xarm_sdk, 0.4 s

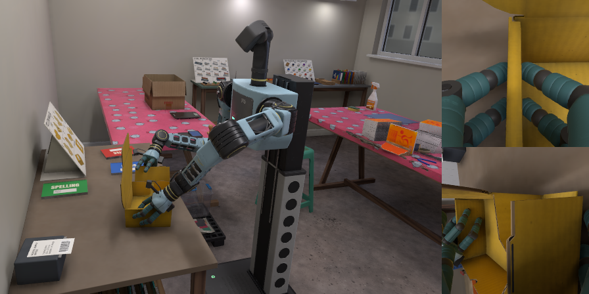R 485 -143 75, 49 70 -52, -13 -53 -84, 112, tips 18 -66 131, 19 66 131, -19 66 131, -19 -66 131. L 539 121 39, 74 -16 -66, -24 -97 -3, 3, tips 19 9 130, 19 -10 130, -19 -8 130, -19 10 130. Base. Camera 703 1252 729, -36 -87 -34, -93 36 6
right.set_servo_cartesian([484.8, -143.3, 75.2, -121.9, -9.7, -28.8])
right.set_gripper_position(850)
right.move_thumb(18.3, -66.1, 131.2)
right.move_index(18.6, 66.2, 131.1)
right.move_middle(-18.6, 66.2, 131.0)
right.move_ring(-18.6, -66.5, 131.2)
left.set_servo_cartesian([538.6, 120.7, 39.2, -177.3, -48.8, -15.7])
left.set_gripper_position(21)
left.move_thumb(19.0, 9.4, 129.6)
left.move_index(18.6, -9.6, 130.1)
left.move_middle(-18.6, -8.4, 130.4)
left.move_ring(-18.6, 10.4, 130.3)
base.move(0.0, 0.0, 0.0)

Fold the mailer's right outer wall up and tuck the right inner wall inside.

right.set_servo_cartesian([487.4, -129.7, 100.4, -120.5, -12.3, -33.7])
right.move_thumb(18.3, -66.1, 131.3)
right.move_index(18.6, 66.1, 131.2)
right.move_middle(-18.6, 64.2, 131.9)
right.move_ring(-18.6, -66.4, 131.2)
left.set_servo_cartesian([538.3, 121.4, 34.9, -176.5, -50.8, -16.3])
left.set_gripper_position(0)
left.move_thumb(18.9, -14.5, 115.6)
left.move_index(18.6, 25.8, 104.5)
left.move_middle(-18.6, 27.0, 103.7)
left.move_ring(-18.6, -25.1, 104.5)
